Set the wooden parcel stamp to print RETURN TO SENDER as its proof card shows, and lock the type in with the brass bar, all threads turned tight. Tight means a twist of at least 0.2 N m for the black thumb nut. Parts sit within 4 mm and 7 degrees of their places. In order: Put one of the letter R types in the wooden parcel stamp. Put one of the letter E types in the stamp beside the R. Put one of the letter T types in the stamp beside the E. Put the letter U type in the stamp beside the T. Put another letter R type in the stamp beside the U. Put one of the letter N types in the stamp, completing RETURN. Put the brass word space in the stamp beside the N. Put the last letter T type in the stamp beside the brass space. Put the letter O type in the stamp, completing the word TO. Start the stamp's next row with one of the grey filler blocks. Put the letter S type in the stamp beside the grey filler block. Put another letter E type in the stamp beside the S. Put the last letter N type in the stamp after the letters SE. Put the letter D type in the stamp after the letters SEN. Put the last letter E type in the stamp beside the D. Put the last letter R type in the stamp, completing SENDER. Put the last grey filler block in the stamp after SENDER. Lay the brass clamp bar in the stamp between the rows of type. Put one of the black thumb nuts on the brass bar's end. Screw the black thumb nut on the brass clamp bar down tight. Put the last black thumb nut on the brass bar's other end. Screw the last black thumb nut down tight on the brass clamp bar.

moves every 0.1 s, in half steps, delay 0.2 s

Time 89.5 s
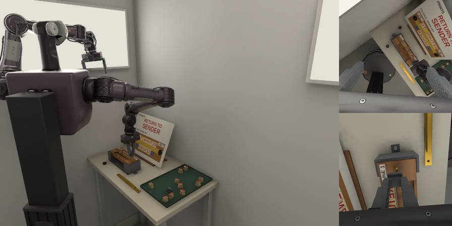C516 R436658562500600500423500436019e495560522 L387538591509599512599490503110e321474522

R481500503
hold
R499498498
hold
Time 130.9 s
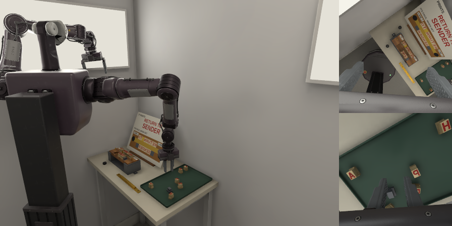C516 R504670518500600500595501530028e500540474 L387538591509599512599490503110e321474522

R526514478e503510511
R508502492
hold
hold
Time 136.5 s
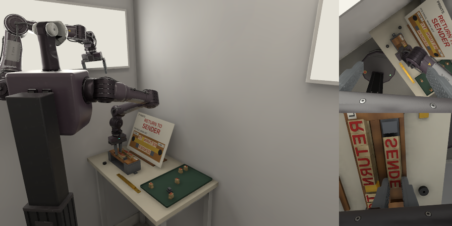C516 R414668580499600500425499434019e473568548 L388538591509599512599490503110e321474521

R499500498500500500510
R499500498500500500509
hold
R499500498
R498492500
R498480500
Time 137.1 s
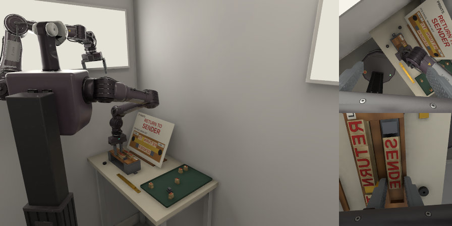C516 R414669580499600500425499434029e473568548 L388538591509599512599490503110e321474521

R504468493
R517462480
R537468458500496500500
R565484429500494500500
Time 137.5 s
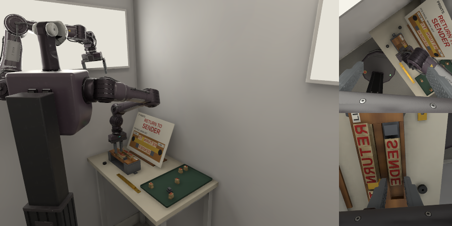C516 R415664579499600500425499434028e475566547 L387538591509599512599490503110e321474521

R584496409500494500500e574476415
R592498403500494500500e572470400
R592498403500492500500e565468388
R590500401500492500500
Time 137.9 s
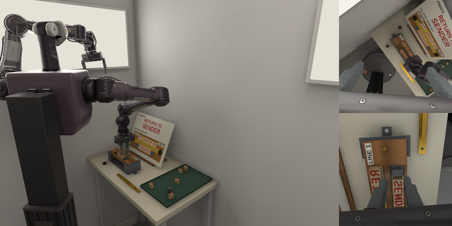C516 R434661560499600500428499430028e492560527 L388538591509599512599490503110e321474521

R588500402500494500500
R590498403499494498500
R592498403500492498500
R592500403500492500500
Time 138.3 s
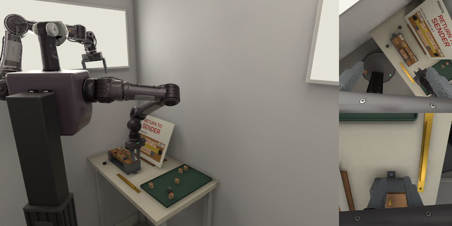C516 R454661539500600500432500426028e502551498 L388538591509599512599490503110e321474521

R592500401500492500500
R592500403500492500500e471444392
R590512403500494500500e469452416
R589532405500494498500e477466451
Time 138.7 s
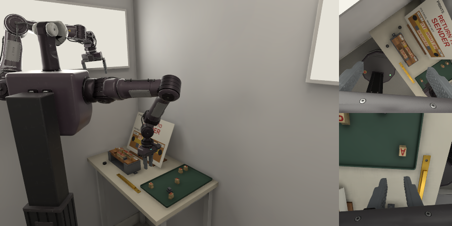C516 R475661517499600500437499422028e498538470 L388538591509599512599490503110e321474522

R592550403500492498500e490484483
R589560406500492500500e502504507
R575556422500494500500e510512519
R548536448500496498500e510512519
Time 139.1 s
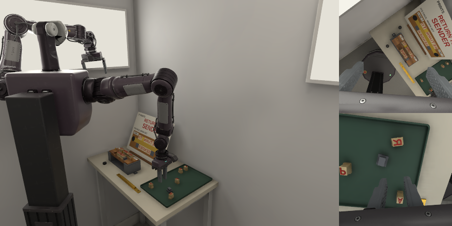C516 R493670499500600500440500420028e495533463 L387538591509599512599490503110e321474522

R524516471e508506518
hold
hold
R496498499
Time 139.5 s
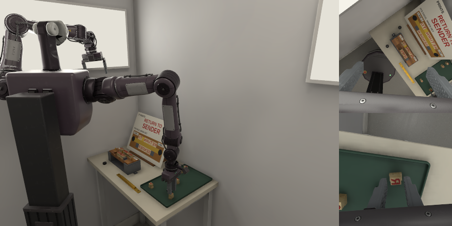C516 R503677489500600500443500418028e497535467 L388538591509599512599490503110e321474522

hold
R500504498
R499512498
R498518500e511514530
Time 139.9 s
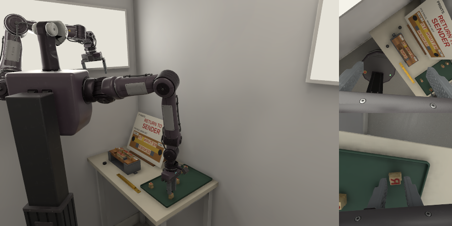C516 R503677489500600500442500418028e497535468 L387538591509599512599490503110e321474522

R498522500e512516534
R498520500e510516527
R498512500e507512522
R498506500500500500486e504506516
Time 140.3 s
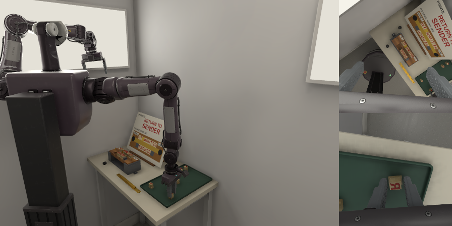C516 R503682489500600500442500418028e500538474 L388538591509599512599490503110e321474522

R497502497e502504509
hold
R497498497
hold
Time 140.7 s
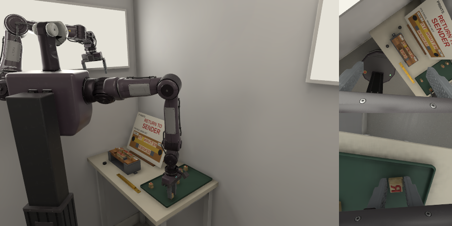C516 R503683489500600500442500418028e500539476 L388538591509599512599490503110e321474522

R498498500500500500491
R498492500
R499482498e498486493
R494458501500496500500e492466484
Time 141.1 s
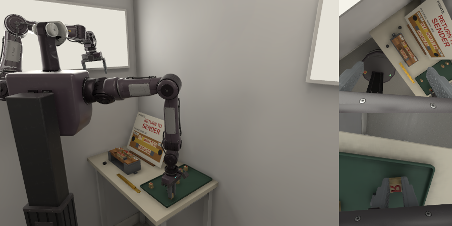C516 R502683489500600500442500418019e500539476 L388538591509599512599490503110e321474522

R485426509500490500500
R468408529500474500500
R443406556500448500500
R421424577500430500500
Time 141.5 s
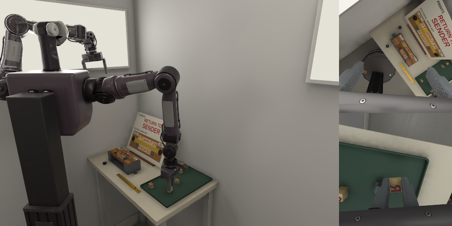C516 R501671491500600500448500415019e498531471 L388538591509599512599490503110e321474522

R413458588500422500500
R410484591500420500500e524538535
R410494591500420500500e530560546
R410498591500418500500
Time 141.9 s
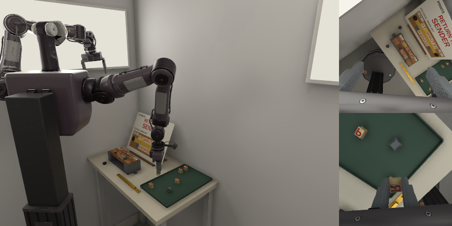C516 R483658509500600500498500400019e495524469 L387538591509599512599490503110e321474522

R408498589500418500500
R408498589500420500500
R408498589500422500500
R410498591500422500500
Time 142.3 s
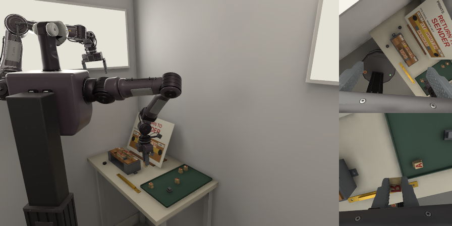C516 R464658529500600500558500418019e501539482 L388538591509599512599490503110e321474522

R410500589500420500500e480580617
R410500589500420500500e466566621
R410498589502420500500
R409498587502420500500e440538617
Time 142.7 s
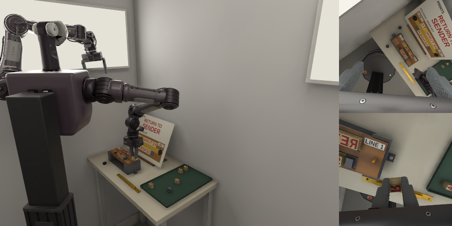C516 R444658550500600500595500467019e500559506 L388538591509599512599490503110e321474522

R409498587500420500500e430506625
R411498587500422500500e423484621
R413498586502424500500e418476606
R427498571502436500500e427480579
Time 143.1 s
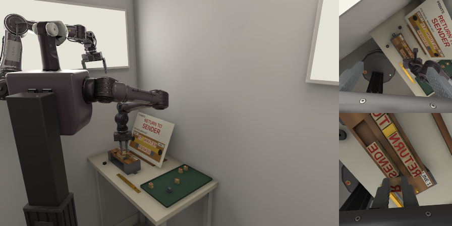C516 R424658570500600500596500529019e487566533 L388538591509599512599490503110e321474521

R454498544502458500500
R477500519500480500500
R491500504500492500500
hold
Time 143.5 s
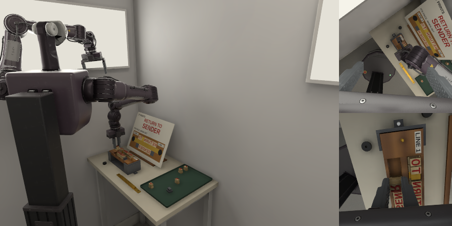C516 R411658584500600500576500565019e471562551 L387538591509599512599490503110e321474521

hold
hold
R498512500502502500500
R498526500501500502500
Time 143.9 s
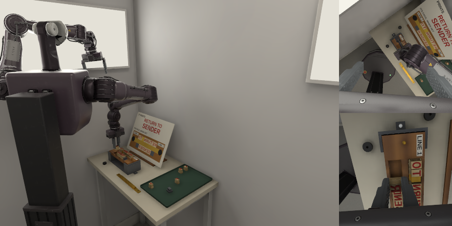C516 R411658584500600500575500566019e471562552 L388538591509599512599490503110e321474521

R498532500
R499530498
R501524496
R499518494
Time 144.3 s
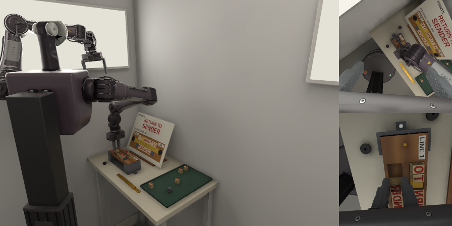C516 R411665584499600500575501566019e470565551 L388538591509599512599490503110e321474521

R499512494
R501506494
R501504494
R499504496
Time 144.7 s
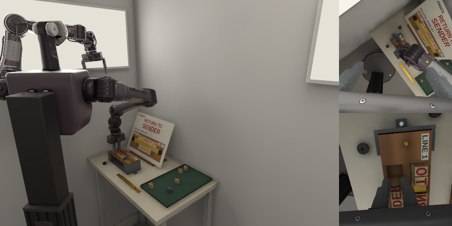C516 R411668583499600501575500566019e470567551 L388538591509599512599490503110e321474521

hold
hold
R499498498
hold
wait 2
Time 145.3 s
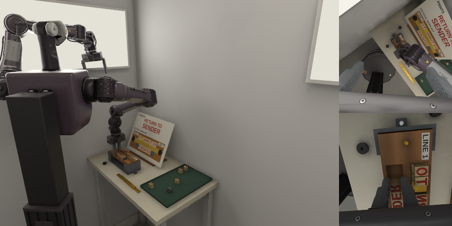C516 R411668583499600500575500566019e470567550 L387538591509599512599490503110e321474521

R499498498500500500510
R499498498500500500509
hold
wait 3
R498494500
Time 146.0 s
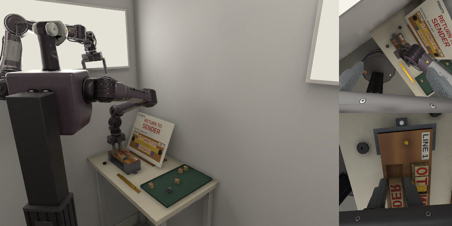C516 R412668583499600500575501566028e471567550 L388538591509599512599490503110e321474521

R498484500
R501474496500502500500
R512464484500508500500
R531466466500520500500
R559482443500534500500
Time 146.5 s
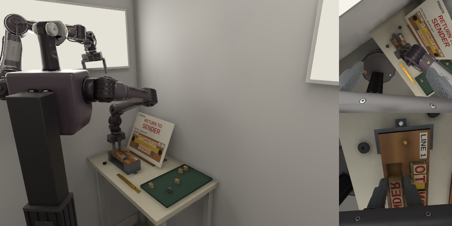C516 R412664583499600500576501565028e473565549 L387538591509599512599490503110e321474521

R583494423500546500500
R591498413500552500500
R592500411498554500500
R591500413498554500500
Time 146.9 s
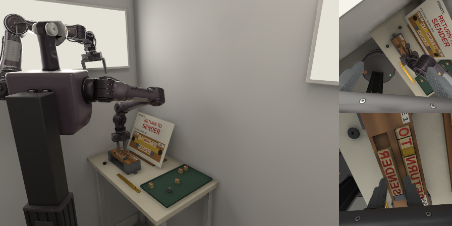C516 R424661572499600501589501545028e485563538 L387538591510599512599490503110e321474521

R589498415498554500500
R589498413498554500500
R592500411500552500500
R594500412500552500500
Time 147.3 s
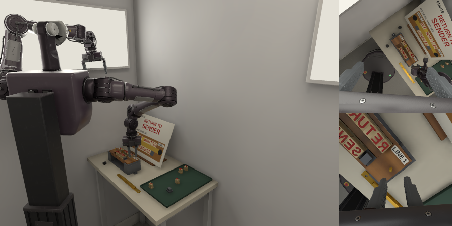C516 R445661553499600500600501505028e499557513 L388538591509599512599490503110e321474522

R591500413498554500500
R591502413499554498500e491448401
R591514413500554498500e484456414
R591536415500554500500e485466437
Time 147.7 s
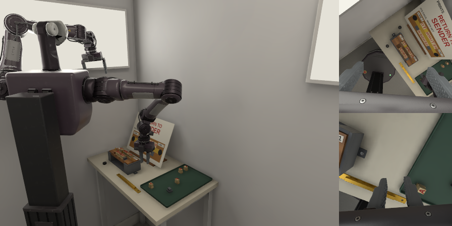C516 R466661533499600500593501464028e502545486 L388538591509599512599490503110e321474522

R591552415500552500500
R588560417500550500500
R575554428500542498500
R549534452500528498500
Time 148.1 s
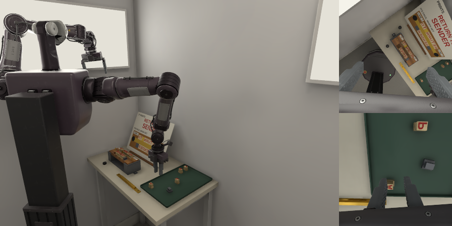C516 R487668515499600500571501429028e499538472 L387538591509599512599490503110e321474522

R523516475500516500500
R507504489
hold
R498498500
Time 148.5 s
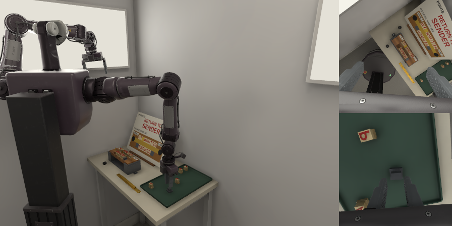C516 R499677503499600500552500415028e499538473 L388538591509599512599490503110e320474522

hold
R500502500
R500510502500500498500
R498518501
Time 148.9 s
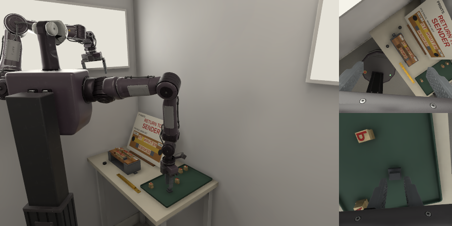C516 R499677503499600500552500414028e500538473 L387538591509599512599490503110e320474522

R498522500
R498520500
R499514498
R497506497500500500486
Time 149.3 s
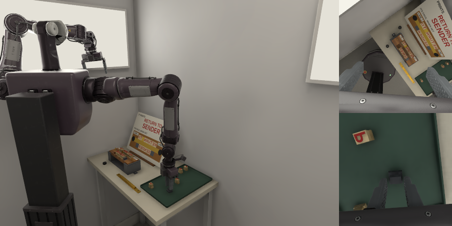C516 R499682504500600500552500414028e501541478 L388538591509599512599490503110e321474522

R499502498
hold
hold
R496498499500500500491
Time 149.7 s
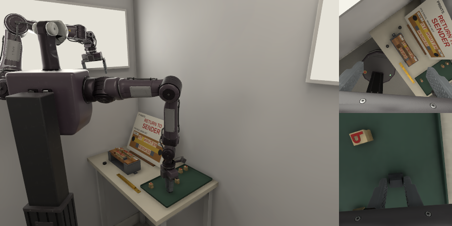C516 R499684504500600500552500414024e501542479 L388538591509599512599490503110e320474522

hold
R498492500
R499480498
R496460501500502500500
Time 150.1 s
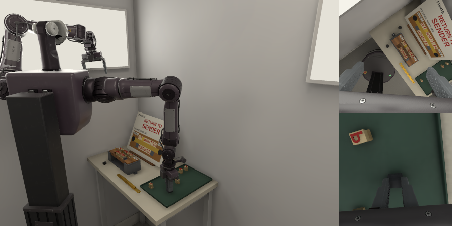C516 R499684504500600500552500414019e501542479 L388538591509599512599490503110e320474522

R485428511500506500500
R465406526500514500500
R436406552500526500500
R413422576500536500500
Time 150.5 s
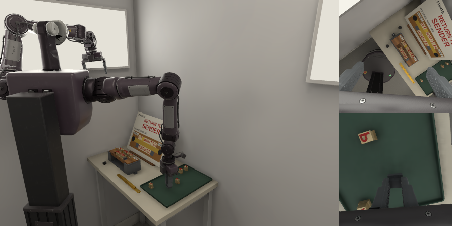C516 R498674505500600500550500413019e499537472 L388538591509599512599490503110e320474522

R404454588500542500500
R399484591500544500500
R399496593500542500500
R399498591500542500500
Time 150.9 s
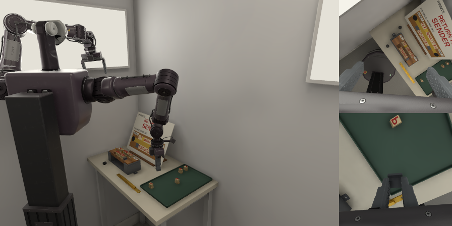C516 R479658522500600500522500403019e500539474 L387538591509599512599490503110e321474522

R398498586500544502500
R397498586500544500500
R398498586500544500500
R399498591500544500500
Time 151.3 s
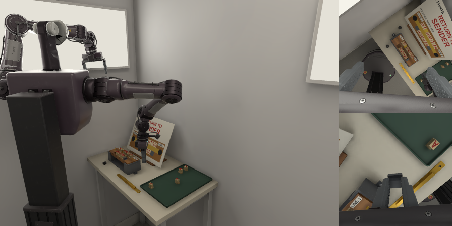C516 R460658540500600500494500400019e502549494 L388538591509599512599490503110e321474522

R400498589500544500500e447540631
R398498586500544500500
R400498587500542500500
R399498584500542500500e415522603
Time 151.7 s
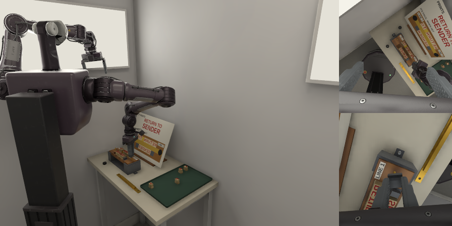C516 R435658563500600500458500409019e490562530 L387538591509599512599490503110e321474522

R401498583502542500500e408498599
R416498572502536499500e416486580
R445500548502524500500e441490549
R471500524502512500500
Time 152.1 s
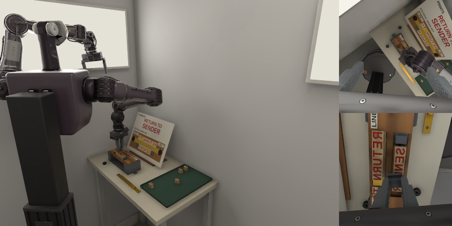C516 R416658580500600499434499425019e476564547 L387538591509599512599490503110e321474521

R490498506
R499498498
R500498498500500500500
hold
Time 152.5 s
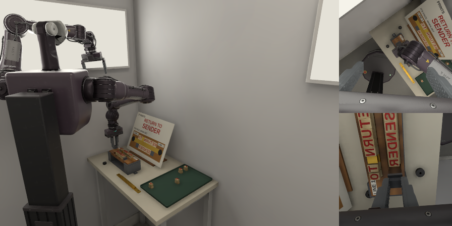C516 R408658587500600500425500434019e467563554 L387538591509599512599490503110e321473521

hold
hold
R499512496
R499526494
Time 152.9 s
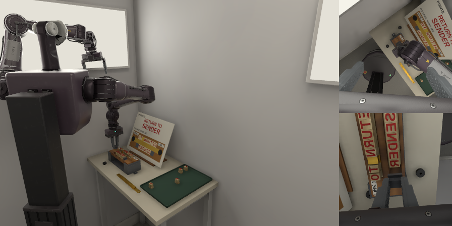C516 R408658587500600500425500434019e467563554 L388538591509599512599490503110e321474522

R501530494
R504526493
R501520494
R499518496
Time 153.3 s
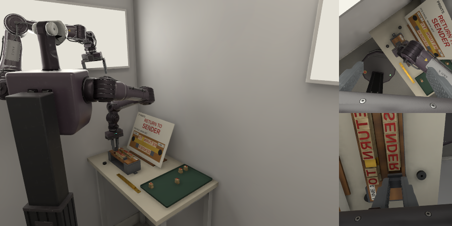C516 R408663587500600500425500434019e467565554 L387538591509599512599490503110e321474522

R497514497
R497510497
R497506497
R497504497
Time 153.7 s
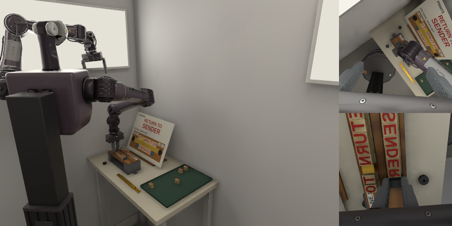C516 R409668586500600500425500434019e466567553 L388538591509599512599490503110e321474522

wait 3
R499500498500500500510
R499500498500500500509
hold
hold
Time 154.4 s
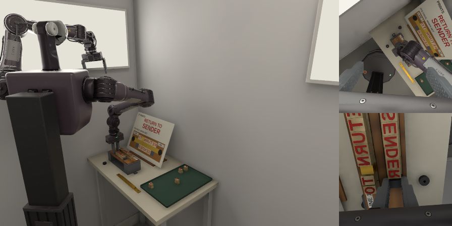C516 R408669586500600500425500433019e466568553 L388538591509599512599490503110e321474522

R499500498
hold
R499492498
R499478498
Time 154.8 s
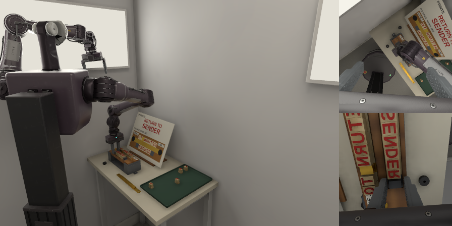C516 R408669586500600500425500433028e466568553 L387538591509599512599490503110e321474522

R504468491
R510466476
R526476445
R543488408e563488454
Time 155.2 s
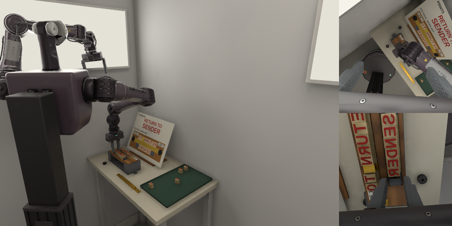C516 R409664585500600500425500433028e468566553 L387538591509599512599490503110e321474522

R555498384e573488438
R559500378
R560502375
R559504377
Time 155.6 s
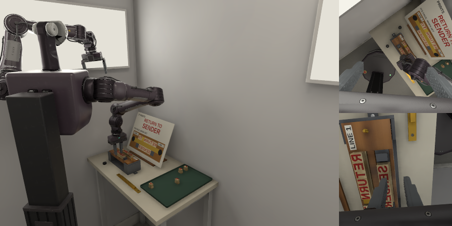C516 R421662561500600501425501434028e485563538 L388538591509599512599490503110e321474521

R556514380
R555532384
R547538402
R530530435
